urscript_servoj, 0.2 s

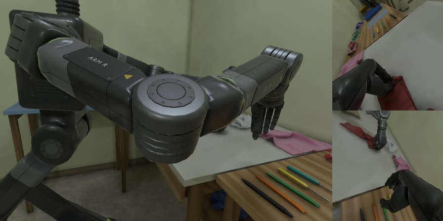R joints 69 40 -54 81 84 -72 -26, 570 -180 942, 0 0 -100, 53 85 0, 37, tips 15 21 124, 21 73 125, 4 73 125, -12 73 122, -28 75 109. L joints 71 29 -73 56 99 -61 -54, 601 161 818, -1 4 -100, -34 94 4, 1, tips 14 -35 125, 22 -49 125, 3 -52 126, -13 -47 122, -27 -49 109. Torso joints 281. Base. Camera 235 -663 1139, 13 96 -26, 99 -12 4
servoj([1.1997, 0.6926, -0.9440, 1.4192, 1.4626, -1.2596, -0.4468]) # right
rq_move(157) # right
set_thumb([0.015, 0.021, 0.124]) # right
set_index([0.021, 0.073, 0.125]) # right
set_middle([0.004, 0.073, 0.125]) # right
set_ring([-0.012, 0.073, 0.122]) # right
set_little([-0.028, 0.075, 0.109]) # right
servoj([1.2442, 0.5130, -1.2828, 0.9777, 1.7301, -1.0648, -0.9412]) # left
rq_move(254) # left
set_thumb([0.014, -0.035, 0.125]) # left
set_index([0.022, -0.049, 0.125]) # left
set_middle([0.003, -0.052, 0.126]) # left
set_ring([-0.013, -0.047, 0.122]) # left
set_little([-0.027, -0.049, 0.109]) # left
set_torso([0.281])
set_base([0.000, 0.000, 0.0000])

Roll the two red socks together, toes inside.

servoj([1.1995, 0.6936, -0.9438, 1.4215, 1.4625, -1.2596, -0.4456]) # right
rq_move(156) # right
set_middle([0.004, 0.072, 0.125]) # right
set_ring([-0.012, 0.072, 0.121]) # right
set_little([-0.027, 0.076, 0.109]) # right
servoj([1.2534, 0.4998, -1.2828, 0.9754, 1.7250, -1.0676, -0.9270]) # left
rq_move(255) # left
set_thumb([0.019, -0.071, 0.108]) # left
set_index([0.019, -0.030, 0.117]) # left
set_middle([0.005, -0.040, 0.120]) # left
set_base([0.000, 0.000, 0.0001])
